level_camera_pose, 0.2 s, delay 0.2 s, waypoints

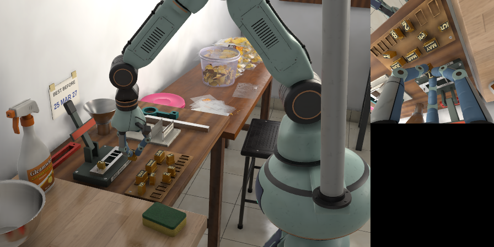R -154 674 1124, 2 100 5, -99 2 -15, 12, tips 0 -18 146, 6 4 141, -14 10 146. Base. Camera 764, 0 46 89, 100 0 0
R462668531502600505401502485012t500500500i500500500m500500500 B500500500

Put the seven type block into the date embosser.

R449668546501600509401502485000t500510496i498499498m510487493
